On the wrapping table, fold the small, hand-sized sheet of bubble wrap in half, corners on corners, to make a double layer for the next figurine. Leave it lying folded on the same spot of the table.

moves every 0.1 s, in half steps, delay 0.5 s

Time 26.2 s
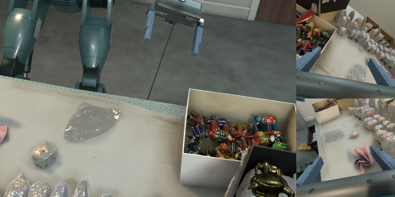C541 R394625426579550465460498408110e328632508 L521618429488550414404471497110e531626543

hold
L496502500502498502500
L492504499504494504500
L484506498507490509500
L476510500513486515500
L470514499516482520500
L466516499518480522500
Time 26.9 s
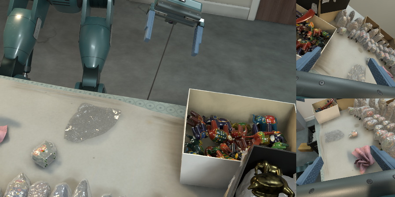C541 R394625426579550465460498408110e328632508 L521618429488550414404471497110e531626543

L464516498518478522500
L464516498518478522500
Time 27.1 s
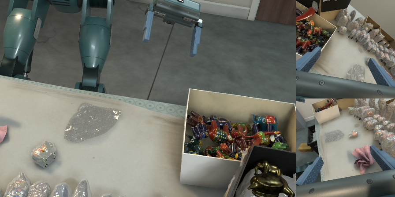C541 R394625426579550465460498408110e328632508 L520619429489551415405469494110e530627543

L464516498518478522500
L464516498520478522500
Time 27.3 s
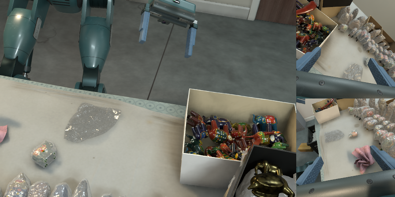C541 R394625426579550465460498408110e328632508 L517620429491555417408464487110e530628540

L464516498520480522500e491512449
L462516498518480522500
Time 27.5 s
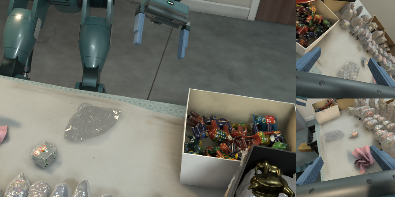C541 R394625426579550465460498408110e328632508 L513622429492559420412458477110e529630536

L462516498518478522500
L462514498518478522500e483510452
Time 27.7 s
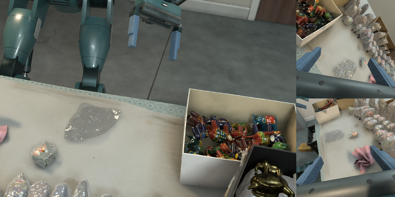C541 R394625426579550465460498408110e328632508 L509624429494563423418453467110e527633532

L462516500520480522500e496500457
L462516500520480522500e504494460
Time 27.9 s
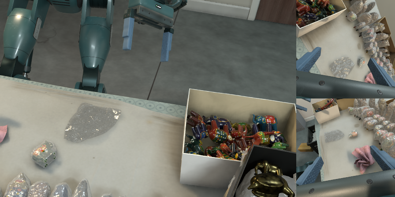C541 R394625426579550465460498408110e328632508 L506626428495568427425449457110e526635526

L462516500518478522500e504494462
L462516500518478522500e502496464
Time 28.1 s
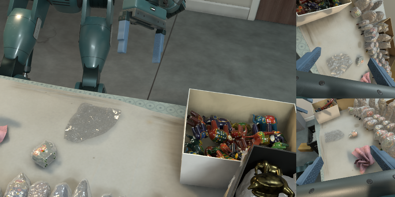C541 R394625426579550465460498408110e328632508 L503627428495571430431447451110e525636521

L464514500518480522500e501496466
L466512499518480520500e501494468
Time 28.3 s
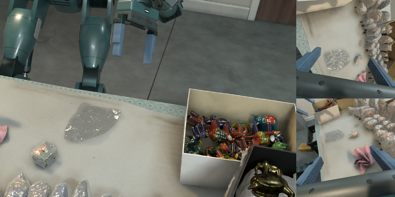C541 R394625426579550465460498408110e328632508 L498629428494576436442445440110e522637516

L472510499514484518500e502494476
L480508500509488513500e503496486
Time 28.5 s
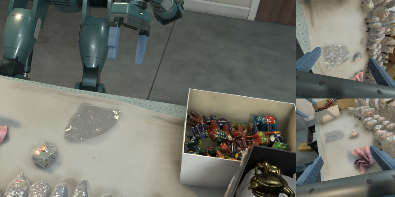C541 R394624426579550464460498408110e328631509 L495630428493579440449445434110e523637512

L488506501505494507500e503498492
hold
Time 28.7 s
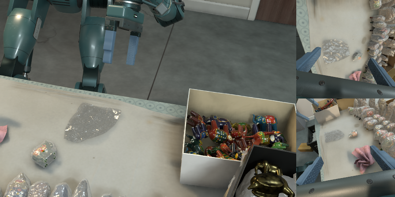C541 R394625426579550465460498408110e328632508 L490632428491583445462446425110e523636508

hold
L500502498502500500500
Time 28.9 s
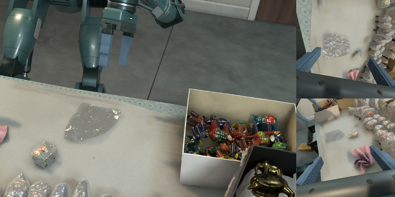C541 R394624426579550465460498408110e328632508 L486634428489586450471449419110e523636505

L495514485512500497500e507488469
L491528471523500492500e512474439
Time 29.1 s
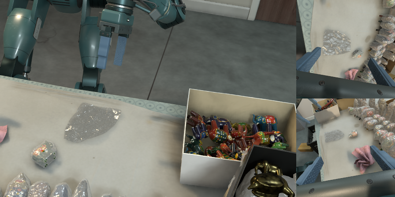C541 R394625426579550465460499408110e328632508 L485635428487586451476450417110e523635503

L490536461531502489500e514462419
L488538459535502489500e507456412
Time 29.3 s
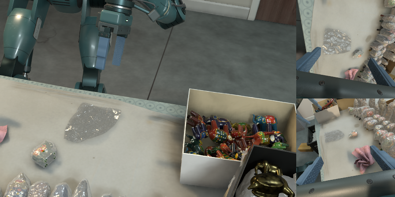C541 R394624426579550465460498408110e328632508 L484635428487587452476450416110e523635502

L488538457537500490500e499454413
L488538459537500490500e488456418
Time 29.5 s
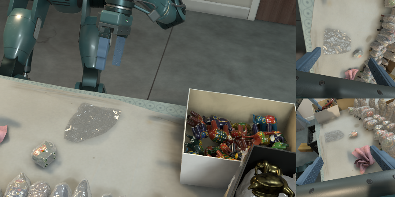C541 R394624426579550464460498408110e328632508 L484635427487587453477451416110e523635502

L488536461535500489500e477460425
L489532465531500491500e472466435
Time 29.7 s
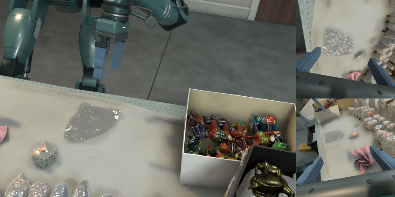C541 R394625426579550464460498408110e328632508 L483639424490592462475461411110e524633496

L494520477519500494500e482478460
hold
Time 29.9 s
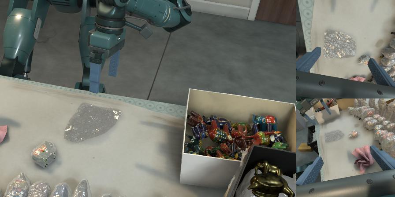C541 R394625426579550465460498408110e328632508 L482643419493597475474474407110e525628487

hold
hold
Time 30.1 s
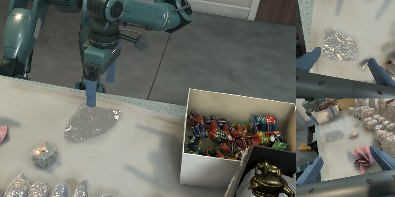C541 R394625426579550464460498408110e328632508 L481647415497599489473488404110e524623478

L506522503500500500470e513498509
L511548507500502500500e525496515
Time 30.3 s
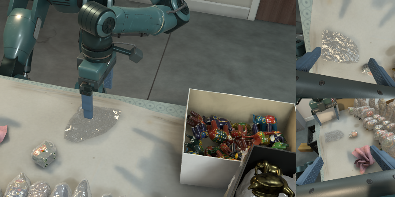C541 R394625426579550464460498408110e328632508 L480650411500600499473499404110e521619471

L515566512e534492519
L515572514e528496521
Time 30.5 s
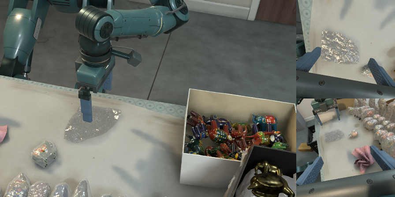C541 R394625426579550465460498408110e328632508 L479650411500600501473501404110e520618469

L511566509
L508558505500502500500
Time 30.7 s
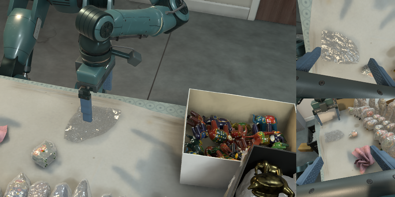C541 R394625426579550465460498408110e328632508 L479650411500600500473500404110e520618469

L502544502
L500530500
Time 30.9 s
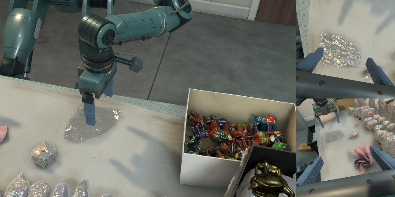C541 R394625426579550465460498408110e328632508 L481657412500600500472500404095e523618470

L500522500
L500518500
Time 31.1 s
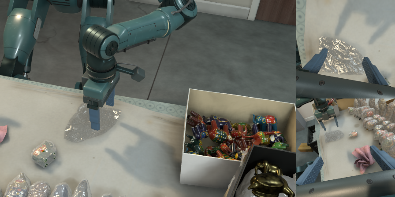C541 R394624426579550465460498408110e328632508 L482664413500600500472501404080e526617472

hold
L500510502
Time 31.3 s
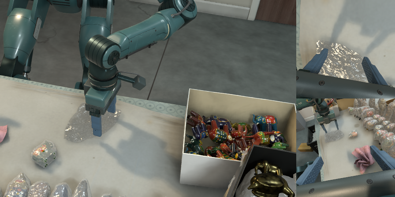C541 R394624426579550465460498408110e328632508 L483669414500600500472501404080e526619474

hold
hold
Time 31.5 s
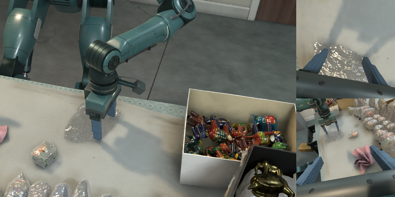C541 R394625426579550465460498408110e328632508 L483673414500600500471501404080e526619475

L500508502
L500504502500500500490
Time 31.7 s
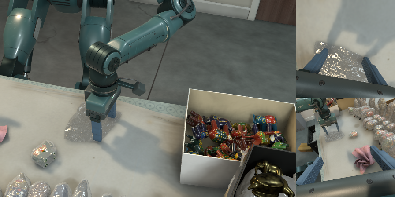C541 R394624426579550464460498408110e328632508 L483673413500600500471500404080e525620475

L500504502500500500490
L500504502500500500490
L500504502502500500490
L500504500502500500490
L500504500500500500490
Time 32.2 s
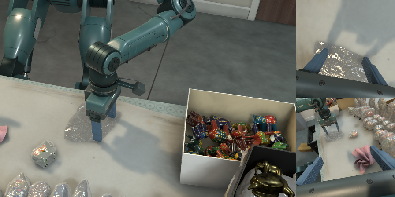C541 R394625426579550465460498408110e328632509 L483673413500600500471500404080e525620475

L502504502500500500490
L502504502500500500493
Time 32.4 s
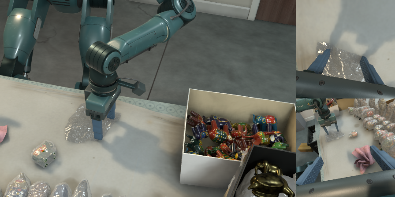C541 R394625426579550465460498408110e328632508 L483673413500600500471500404070e526620475

hold
hold
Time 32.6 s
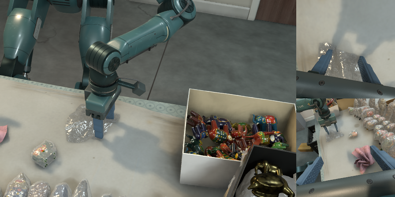C541 R394624426579550465460498408110e328632508 L483673414500600500471500404060e526620475

L500504500500500500490
L500500500500500500490
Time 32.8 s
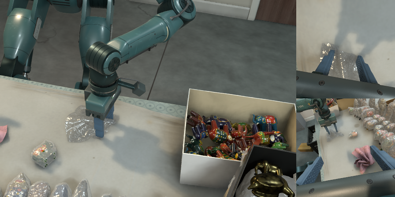C541 R394624426579550465460498408110e328632508 L483673413500600500471500404050e525620475

L500496500500500500490
L500492500500500500490
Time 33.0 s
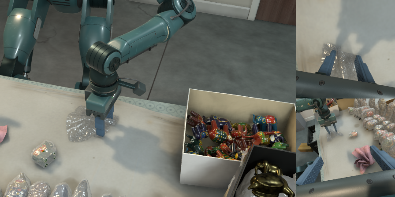C541 R394624426579550464460498408110e328632508 L483673414500600500471500404045e526620475

L500490500500500500490
L500488500500500500490
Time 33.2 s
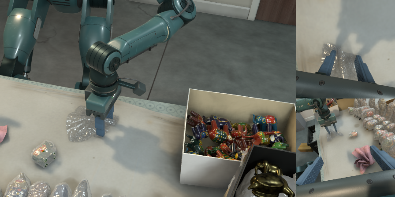C541 R394624426579550464460498408110e328632508 L483673414500600500471500404041e526620475

L502486500500500500490
L502490500500500500493
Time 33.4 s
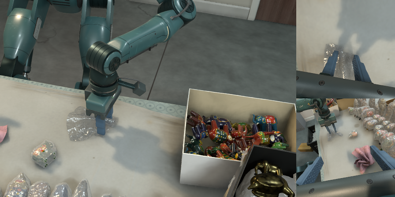C541 R394625426579550465460498408110e328632508 L483673414500600500471500404035e526620475

L500496500500500500494
hold
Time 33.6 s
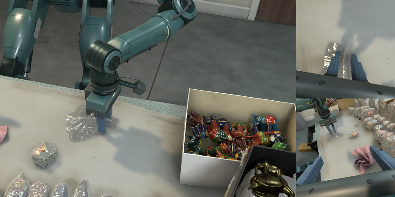C541 R394625426579550465460498408110e328632508 L483672414500600500471500404024e526620475

hold
hold
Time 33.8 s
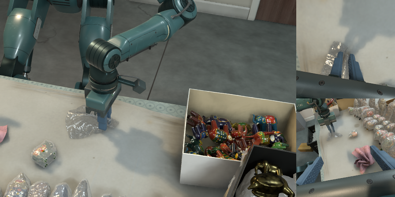C541 R394625426579550465460498408110e328632508 L483671414500600500471500404012e526619475

L500502500500500500512
L500504500
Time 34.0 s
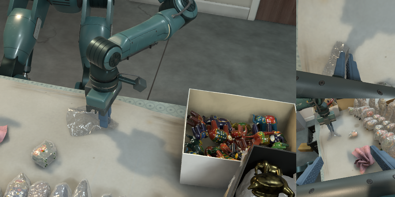C541 R394624426579550465460498408110e328632508 L483670414500600500471500404005e526619475

L500508500500500500525
L500508500
L500506500500500500522
L500500500
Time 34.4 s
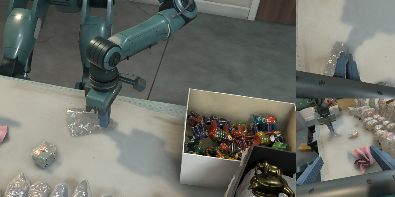C541 R394625426579550465460498408110e328632508 L483670414500600500471500404004e526619475

L500494500500500500521
L496486502
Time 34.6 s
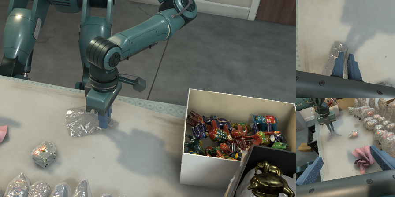C541 R394625426579550465460498408110e328632508 L483670414500600500471500404010e526619475

L487480505500500500522
L471480509
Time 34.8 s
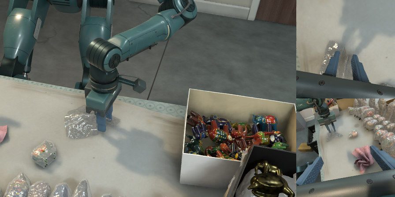C541 R394625426579550465460498408110e328632508 L483671414500600500471500404032e526619475

L454484514500500500511
L442496516
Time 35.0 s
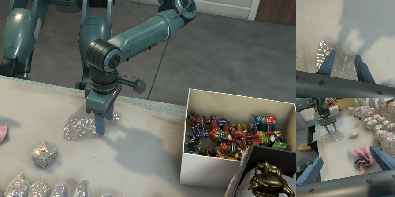C541 R394625426579550465460498408110e328632508 L483671414500600500471500404046e526619475

L438508518
L450518515
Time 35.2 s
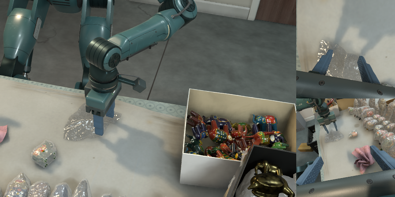C541 R394625426579550465460498408110e328632508 L483670414500600500471500404061e526619475

L469524511
L485526505
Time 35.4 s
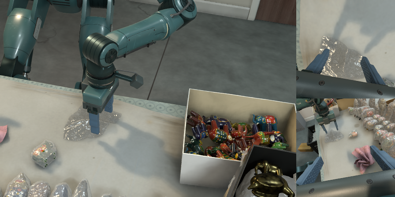C541 R394625426579550465460498408110e328632508 L480668415500600500471500404076e525619474

L494524501
L500516500
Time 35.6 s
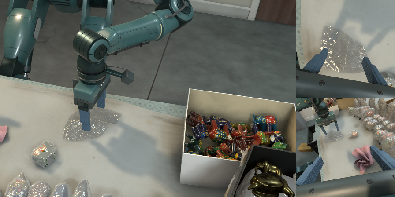C541 R394625426579550465460498408110e328632508 L474667416500600500471500404080e523620473

hold
hold
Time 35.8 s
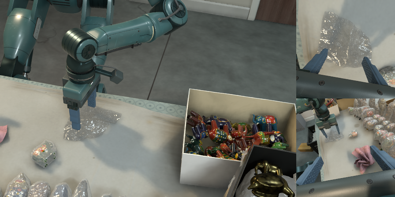C541 R394625426579550465460498408110e328632508 L468669418500600500471500404080e519622472

L502504500500500500490
L502504500500500500490
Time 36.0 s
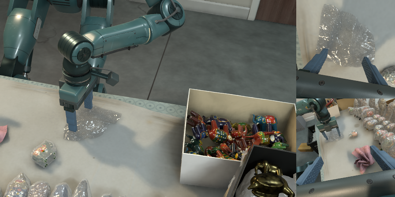C541 R394625426579550465460498408110e328632508 L467672418500600500471500404080e518623472

L500504500500500500490
L500504500500500500490
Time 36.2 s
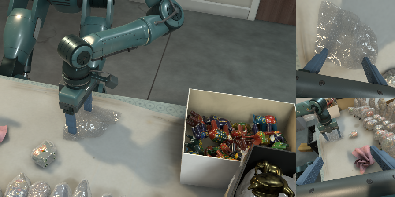C541 R394624426579550465460498408110e328632508 L467673418500600500471500404080e518623473

L500504502500500500490
L502504502500500500490
L502504500500500500490
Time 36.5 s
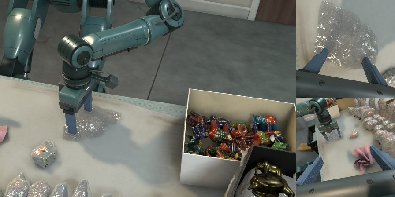C541 R394625426579550465460498408110e328632508 L467673418500600500471500404080e518623473

L502504500500500500493
hold
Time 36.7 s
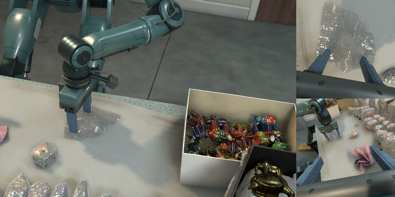C541 R394625426579550465460498408110e328632508 L467673418500600500471500404070e518623473

L500504500500500500497
hold
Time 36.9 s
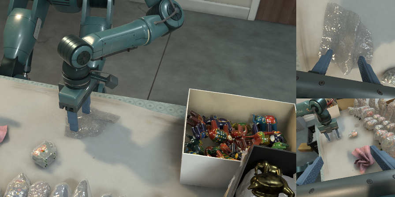C541 R394625426579550465460498408110e328632508 L467673418500600500471500404060e518624473

hold
L502502502500500500490
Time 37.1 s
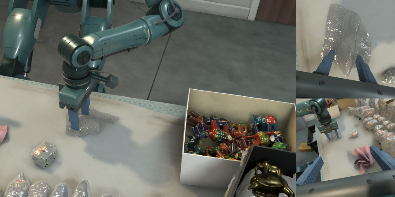C541 R394625426579550465460498408110e328632508 L467673418500600500471500404050e518624473

L502498500500500500490
L502494500500500500490
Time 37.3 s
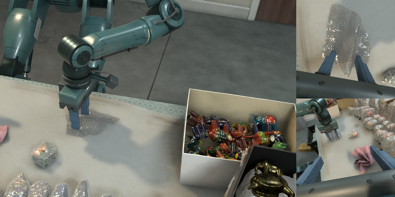C541 R394625426579550465460498408110e328632508 L467673418500600500471499404045e518623473

L500490500500500500490
L500488500500500500490
